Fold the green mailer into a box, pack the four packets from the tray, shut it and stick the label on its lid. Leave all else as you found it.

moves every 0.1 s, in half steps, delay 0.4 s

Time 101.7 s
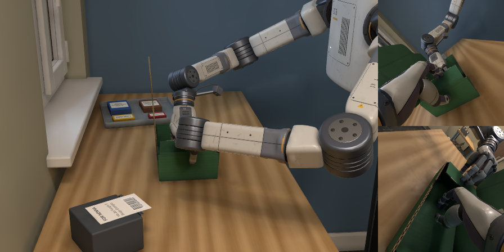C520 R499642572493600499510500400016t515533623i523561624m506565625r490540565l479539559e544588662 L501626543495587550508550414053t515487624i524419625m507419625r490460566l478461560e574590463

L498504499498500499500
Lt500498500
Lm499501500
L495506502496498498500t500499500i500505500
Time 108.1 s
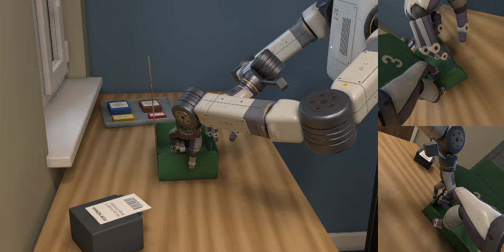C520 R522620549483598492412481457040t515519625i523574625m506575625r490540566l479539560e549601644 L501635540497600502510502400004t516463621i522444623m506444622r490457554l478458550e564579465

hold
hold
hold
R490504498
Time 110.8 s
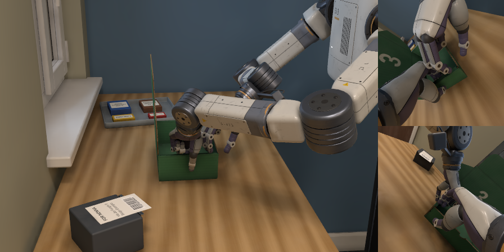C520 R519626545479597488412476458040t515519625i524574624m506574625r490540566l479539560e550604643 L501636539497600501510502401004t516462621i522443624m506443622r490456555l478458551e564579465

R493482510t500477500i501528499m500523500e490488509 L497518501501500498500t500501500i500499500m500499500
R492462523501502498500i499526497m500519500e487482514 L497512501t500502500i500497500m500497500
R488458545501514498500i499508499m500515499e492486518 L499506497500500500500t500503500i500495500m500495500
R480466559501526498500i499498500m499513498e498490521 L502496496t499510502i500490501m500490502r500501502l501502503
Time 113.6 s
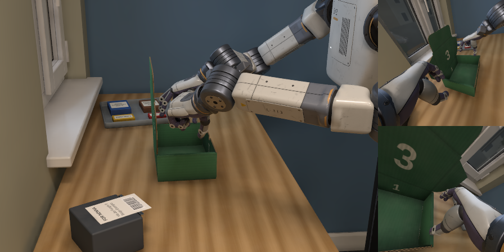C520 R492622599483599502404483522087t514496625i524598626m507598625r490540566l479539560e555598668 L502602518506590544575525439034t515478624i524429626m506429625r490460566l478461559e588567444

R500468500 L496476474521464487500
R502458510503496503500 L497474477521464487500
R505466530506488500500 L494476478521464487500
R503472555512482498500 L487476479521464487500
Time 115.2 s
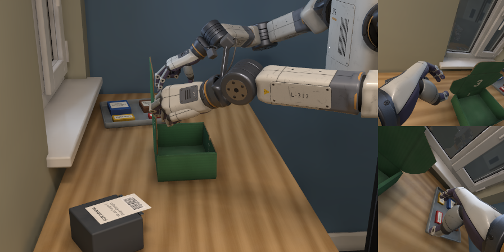C520 R487611638486598517401488488088t515496624i524598626m507598625r490540566l479539560e569578698 L490586507480563575598509518034t515478624i524429626m506429625r490460566l478461559e598558438

R403530574507490499500 L500500500
R400534566506492500500
R400538557506492500500
R411536547504492500500
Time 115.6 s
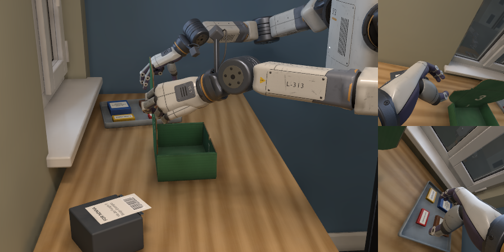C520 R472614657487597520402490480088t515496624i524598626m507598625r490540566l479539560e570574701 L486583506472557577594500535034t515478624i524429626m506429625r490460566l478461559e596558439

R429530535504494500500
R452522521
R469516513502498501500
R480510507
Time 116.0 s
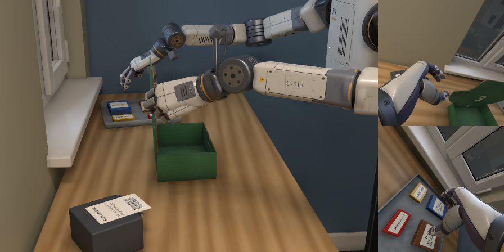C520 R453620672486596523404492474088t515496624i524598626m507598625r490540566l479539560e561576694 L486583506471557577594500535034t515478624i524429626m506429625r490460566l478461559e596558439

R482508506502498501500
R485506505
hold
hold
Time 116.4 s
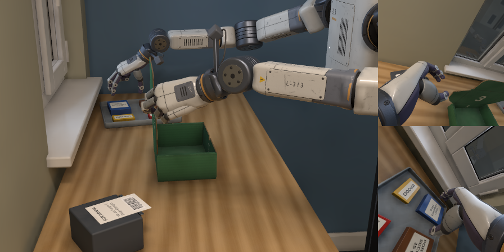C520 R442625678486596524404493471088t515496624i524598626m507598625r490540566l479539560e553576685 L485583506471557577594500535034t515478624i524429626m506429625r490460566l478461559e596558439

hold
hold
hold
R502500501
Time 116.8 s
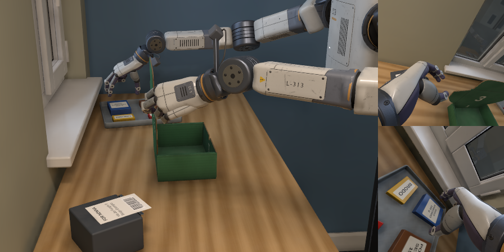C520 R440626679486596524405493470088t515496624i524598626m507598625r490540566l479539560e550576683 L485583506471557577594500535034t515478624i524429626m506429625r490460566l478461559e596558439

R504498502 L503500499
R506498500 L504500500
hold
hold
hold
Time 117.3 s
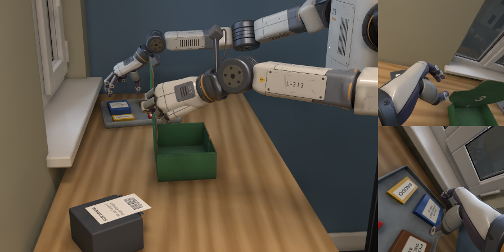C520 R440626679486596525405493470088t515496624i524598626m507598625r490540566l479539560e550576683 L485583506471557577594500535034t515478624i524429626m506429625r490460566l478461559e596558439

R487518499
R477536499
R476554496500502500500
R484558497
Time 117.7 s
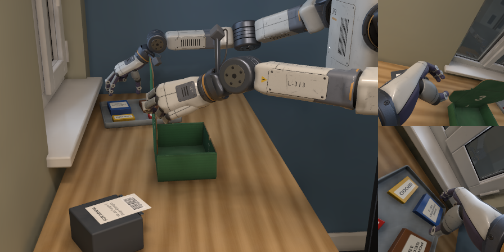C520 R440625679486596525405493470088t515496624i524598626m507598625r490540566l479539560e551576684 L486583506471557577594500535034t515478624i524429626m506429625r490460566l478461559e597558439

R492556499
R497544501500500500500
R499526502
hold
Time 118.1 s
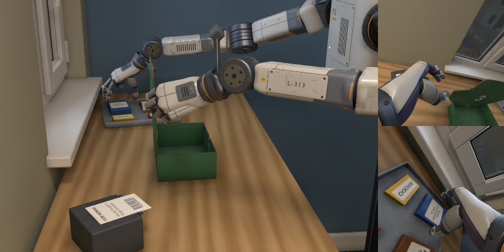C520 R437633678486596524404493471088t515496624i524598626m507598625r490540566l479539560e548577678 L486583506471557577594500535034t515478624i524429626m506429625r490460566l478461559e597558439

L500500500
hold
hold
Rt500514500i500489499m500488500
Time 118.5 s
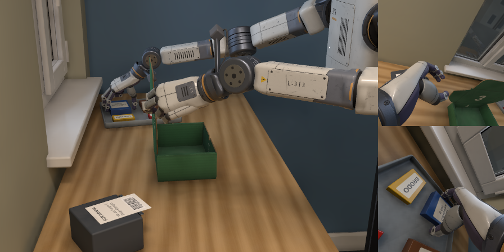C520 R436640678486596524404494471088t515496624i524598626m507598625r490540566l479539560e546580673 L486583506471557577594500535034t515478624i524429626m506429625r490460566l478461559e596558439

hold
Rt500507500i500494500m500488500
Rt500502501i500503501m500502500
Rt500508501i500501501m500501500r500500498l500500498
Rt500513501i500498501m500499500r500500497l501500497
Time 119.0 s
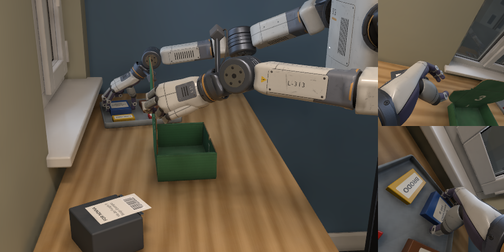C520 R436640678486596524404494471074t515503624i524591625m507592625r490540566l479539560e546580673 L486583506471557577594500535034t515478624i524429626m506429625r490460566l478461559e596558439

Rt500510500m500496500r500500497
Rt500510500i500494500m499492500r500500497l501501497
Rt500509500r500500497
Rr500500497l500500498
R500490500m500494499r500500497l500500498
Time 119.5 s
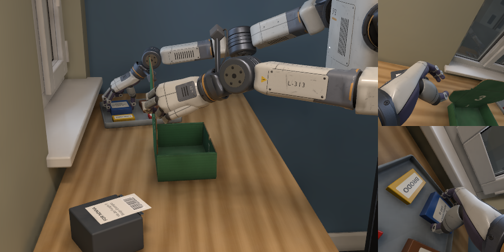C520 R436640678486596524404494471072t515505625i524592626m507592625r490540564l479539558e546580673 L486583506471557577594500535034t515478624i524429626m506429625r490460566l478461559e596558439

R502468501
R507444494r500501498l500501498e515480537
R522428483500502500500e525476554
R544424467500504500500
R564430451i499496500r500501498l500501499
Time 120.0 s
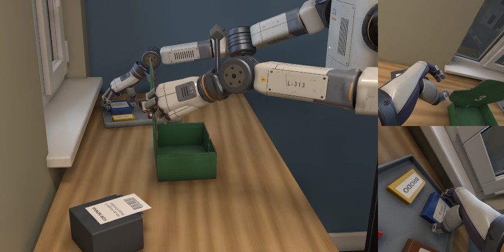C520 R436640678486596524404494471071t515506625i524591626m506591626r490540560l479540554e546580673 L486583506471557577594500535034t515478624i524429626m506429625r490460566l478461559e597558439

R579446436500504500500
R588462431500506500500
R592472426t500510500r499501499
R592478426499506497500
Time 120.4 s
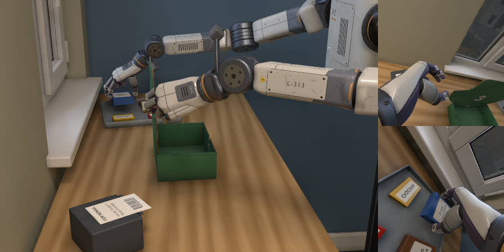C520 R440628676487596525404494473071t515505625i524591626m506591625r490541558l479541552e550576683 L486583506471557577594500535034t515478624i524429626m506429625r490460566l478461559e596558439

R592482426
R592484426499506497500
R591486423500504500500
R588486420500506500500
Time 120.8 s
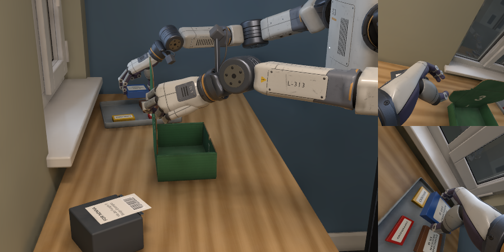C520 R456619663486596526403493476071t515505625i523591625m506591625r490542556l478542551e560576693 L486583506471557577594500535034t515478624i524429626m506429625r490460566l478461559e596558439

R583488416
R579490410499506497500e483516478
R569492403e469522461
R560494395501506498500e456530445
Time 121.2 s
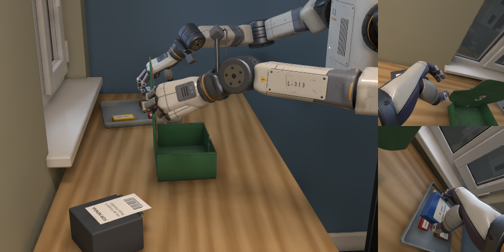C520 R474616648488596526402493479071t515505625i523591625m506591625r490543556l478542551e565577696 L486583506471557577594500535034t515478624i524429626m506429625r490460566l478461559e596558439

R543498388501506498500e445538425
R526500383e439536407
R514502380500504500500e441532399
R509504382500504500500e446526392
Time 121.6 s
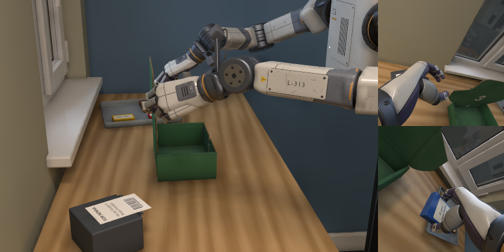C520 R489614631489596526402493483071t515505625i523591625m506591625r490543556l478542551e563580693 L486583506471557577594500535034t515478624i524429626m506429625r490460566l478461559e596557439

R508508384e453522391
R504510387500502500500e461518392
R502510397500502500500e470514402
R501510416e478508419
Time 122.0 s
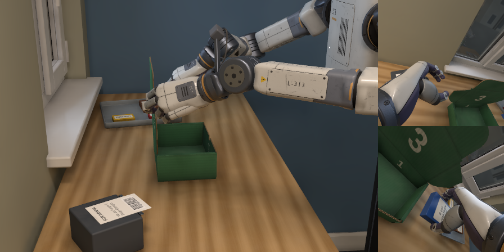C520 R495614609490596526401493486071t515505625i523591625m506591625r490543556l478542551e552587676 L486583506471557577594500535034t515478624i524429626m506429625r490460566l478461559e596558439

R502508440
R501504461
R500502478
hold
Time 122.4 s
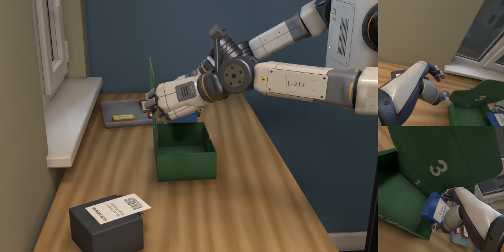C520 R496616587491596526401494488071t515505625i523591625m506591625r490543556l478542551e544591656 L486583506471557577594500535034t515478624i524429626m506429625r490460566l478461559e596558439

hold
hold
R498502488
R496512479500498500500t499510500i500496501
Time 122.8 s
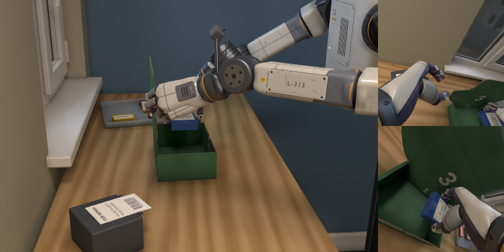C520 R496617578491596527401494488071t515505625i523591625m506591625r490543556l478542551e542592647 L486583506471557577594500535034t515478624i524429626m506429625r490460566l478461559e596558439

R498540480
R499572491
R501588498
R499590502e522528505
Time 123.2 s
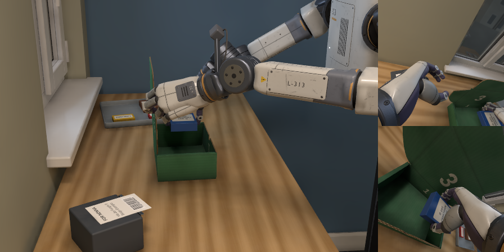C520 R496618577491596526401494488071t515505625i523591625m506591625r490543556l478542551e542592646 L486583506471557577594500535034t515478624i524429626m506429625r490460566l478461559e596558439

R499572502e516520504
R500550500e512512503
R501526498
hold
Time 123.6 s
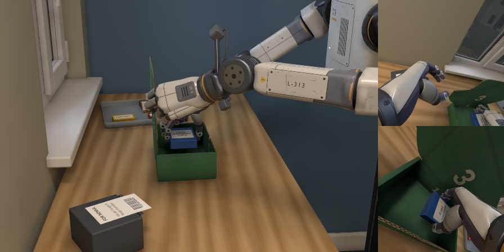C520 R495629574491596527401494487071t515506625i523591626m506591625r490543556l478542551e544596645 L486583506471557577594500535034t515478624i524429626m506429625r490460566l478461559e596558439

hold
hold
R502500501t500505500i500498500m500497500
Rt501500500i500500501m500499500
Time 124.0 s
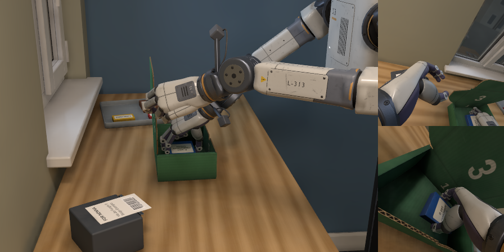C520 R495640574491596526401494487071t515506625i523591626m506591625r490543556l478542551e547599645 L486583506471557577594500535034t515478624i524429626m506429625r490460566l478461559e597557439

Rt500498500i500502500m500502500
Rt500496500i500504500m500504500
Rt500493500i500506500m500506500r500499502l500499502
Ri500504500m500504500r500498506l500499504
Rt500496500i500500499r500499505l500499503
Ri500499499l501499505
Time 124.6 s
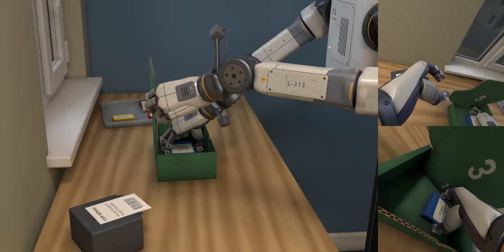C520 R495640574491596526401494487075t515503625i523593626m506593625r490543556l478542551e547599645 L486583506471557577594500535034t515478624i524429626m506429625r490460566l478461559e596557439

Rr500500502
Ri500501500r500500502l501499503
R500488500r500500502
R500468500r500500502l500500501
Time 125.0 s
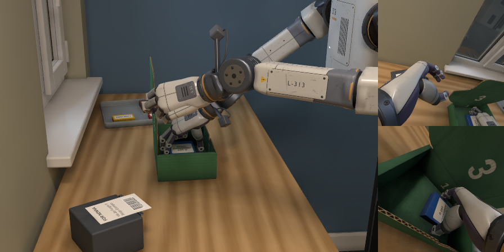C520 R495641574491596526401494487085t515497625i523596626m506597625r490541561l478540555e547599645 L486583506471557577594500535034t515478624i524429626m506429625r490460566l478461559e596557439

R498442499r500500502l500500501
R498422499r500500502
R498412510
R498414530498498499500r500499501e480466526
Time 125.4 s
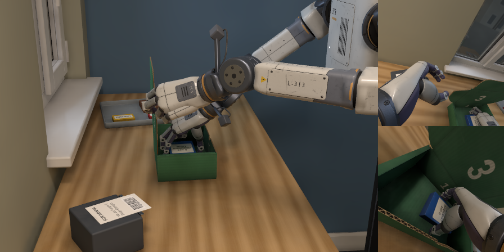C520 R495640574491596526401494487086t515496625i524597626m506597625r490541563l479539558e547599645 L486583506471557577594500535034t515478624i524429626m506429625r490460566l478461559e596557439

R497432559496498498500e492470560
R495456589494498498500e508478588
R493478610495498496500
R491488618495496496500
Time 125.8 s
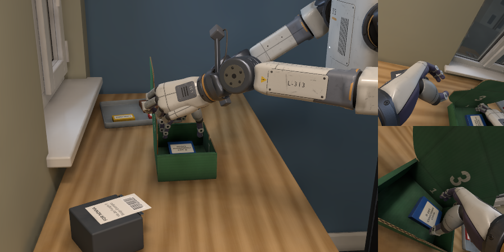C520 R495624575490596526401494487086t515496625i524597626m506597625r490541566l478539559e544595645 L486583506471557577594500535034t515478624i524429626m506429625r490460566l478461559e597557439

R491494620495496496500
R491496620494498498500
R489498619494498498500e560468606
R485500617493496497500e562462600
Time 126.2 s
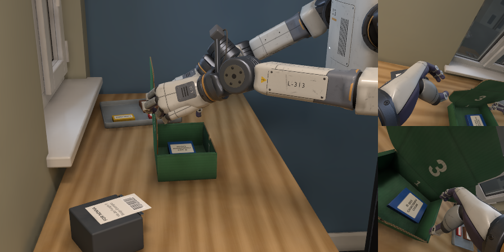C520 R494616593491597523401495486086t515496625i524597626m506597625r490540566l478539559e545591660 L486583506471557577594500535034t515478624i524429626m506429625r490460566l478461559e597558439

R477504616493496497500e562460589
R468506617493496497500
R461508614493496497500
R457510612491496496500
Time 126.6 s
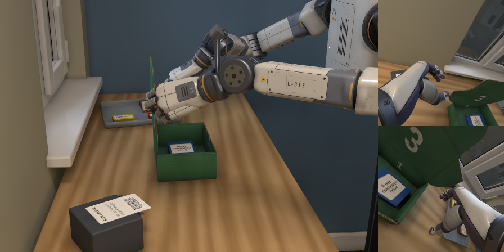C520 R493615613492598519401496484086t515496625i524597626m506597625r490540566l478539559e556587681 L486583506471557577594500535034t515478624i524429626m506429625r490460566l478461559e597558439

R454512609491496496500
R452512608491496496500
R450514607493494497500
R450516607493496497500
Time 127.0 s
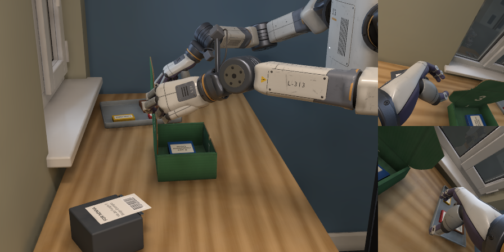C520 R487617638495599513402497481086t515496625i524597626m506597625r490540566l478539559e567579697 L486583506471557577594500535034t515478624i524429626m506429625r490460566l478461559e597558439

R452520608493496497500
R455524607493496497500
R461528598493496497500
R468532586494496498500
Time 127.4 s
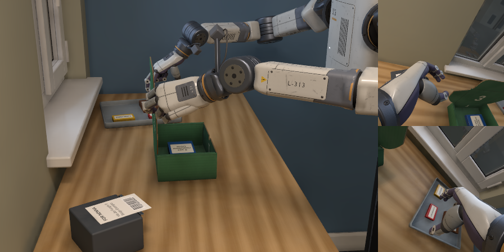C520 R478619659497600507403499477086t515496625i524597626m506597625r490540566l478539559e574574703 L486583506471557577594500535034t515478624i524429626m506429625r490460566l478461559e597558439

R476530566496496498500
R482524547498498499500
R491514527498498499500
R497506512
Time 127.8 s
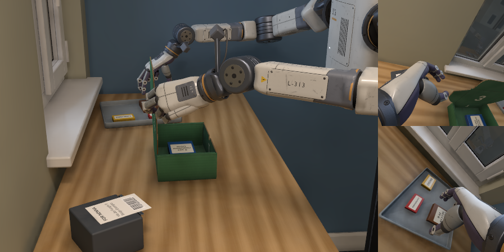C520 R470624679500600502403500475086t515496625i524597626m506597625r490540566l478539559e573573703 L486583506471557577594500535034t515478624i524429626m506429625r490460566l478461559e597558439

hold
hold
R486526503e486504487
R474550504t500504500i500499500m500497500r500500499
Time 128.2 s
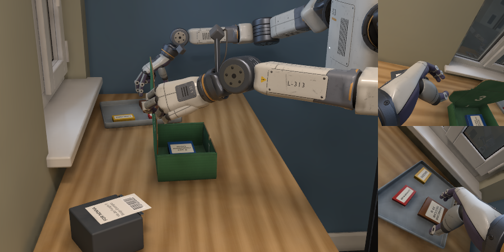C520 R467628687500600500404500473086t515496625i524597626m506597625r490540566l478539559e571575701 L486583506471557577594500535034t515478624i524429626m506429625r490460566l478461559e597558439

R477566503t500502500i500498500m500498500r500501500
R488560502t500503500m500498500
R499540502t500499500m500501500r500500501
Rm500501500
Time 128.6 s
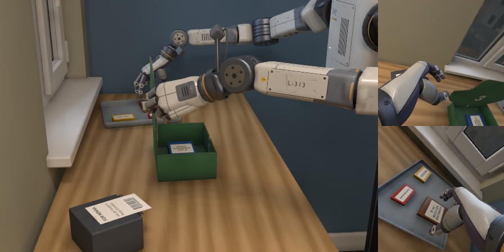C520 R466631688501600500404500473086t515496625i524597626m506597625r490540566l478539559e570575700 L486583506471557577594500535034t515478624i524429626m506429625r490460566l478461559e596558439

hold
hold
hold
Rt500510500i500489500m500488500
